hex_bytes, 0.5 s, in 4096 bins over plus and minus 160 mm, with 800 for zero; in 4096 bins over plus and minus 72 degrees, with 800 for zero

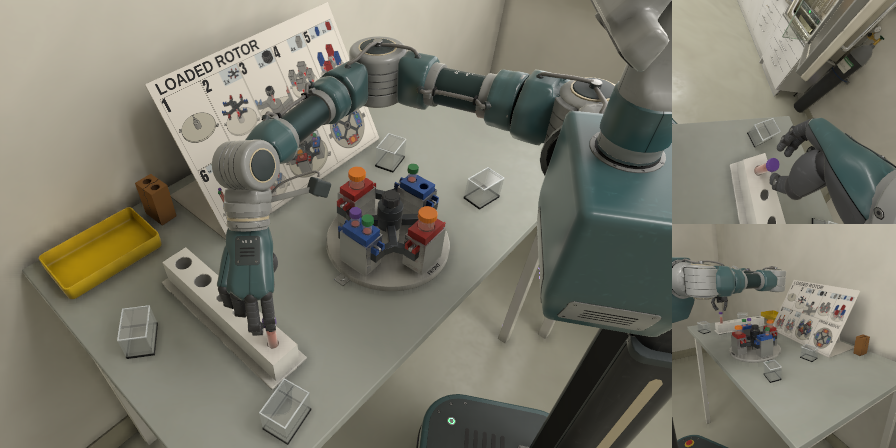R -112 658 473, 1 100 0, 1 0 -100, 33, tips 15 23 125, 24 71 126, 6 70 126, -10 40 66, -21 39 59. Base. Camera 1583, -1 71 71, 100 1 0

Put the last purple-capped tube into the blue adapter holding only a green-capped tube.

8067FB8F37FF801807FB3802861800800792801800791801800800800800800800800800800
